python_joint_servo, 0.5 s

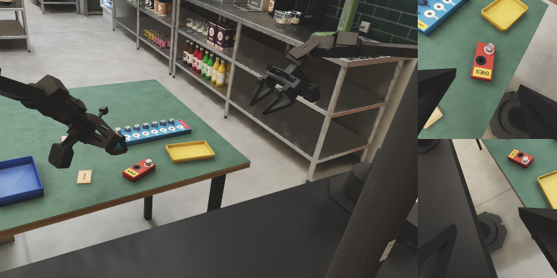R joints 35 -21 120 38 60 122, 263 -197 1059, 1 65 -76, 98 -15 -11, 66. L joints 36 7 116 47 28 112, 391 143 935, 25 -61 -75, -92 -39 1, 66. Camera -365 344 1422, 73 -46 -50, -48 -87 11
right.servo_j([0.606, -0.365, 2.098, 0.660, 1.047, 2.137])
right.gripper.move(0.066)
left.servo_j([0.625, 0.115, 2.033, 0.827, 0.496, 1.951])
left.gripper.move(0.066)

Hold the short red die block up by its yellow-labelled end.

left.servo_j([0.695, 0.345, 1.927, 0.808, 0.354, 2.081])
